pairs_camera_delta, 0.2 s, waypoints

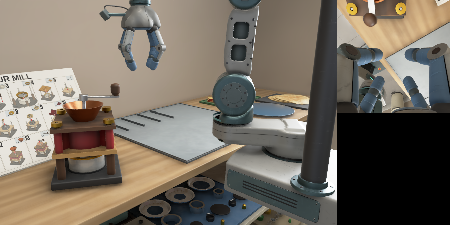R -79 -142 887, 0 97 26, 53 -22 82, 60, tips 0 -39 157, 39 0 157, 0 39 157, -39 0 157. Base. Camera 397, 0 -97 -26

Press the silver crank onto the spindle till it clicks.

done
